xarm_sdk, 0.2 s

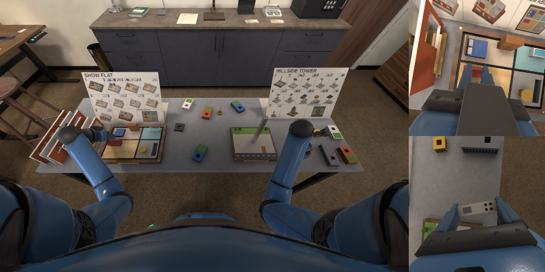R 451 -461 109, 12 -47 -87, -97 -24 0, 79. L 535 500 92, 54 0 -84, -1 -100 0, 24. Base. Head 0 56. Camera 101 0 740, 56 0 -83, 0 -100 0
right.set_servo_cartesian([451.0, -461.2, 109.1, -179.9, -29.3, -76.0])
right.set_gripper_position(715)
left.set_servo_cartesian([535.2, 500.2, 92.3, -179.9, -32.8, -0.4])
left.set_gripper_position(218)
base.move(0.0, 0.0, 0.0)
head.move(0.0, 56.0)

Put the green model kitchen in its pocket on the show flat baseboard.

right.set_servo_cartesian([451.2, -461.2, 119.8, -179.8, -29.3, -76.0])
right.set_gripper_position(629)
left.set_servo_cartesian([535.4, 500.2, 102.9, -179.9, -32.8, -0.4])
base.move(-0.2, 0.2, 0.0)
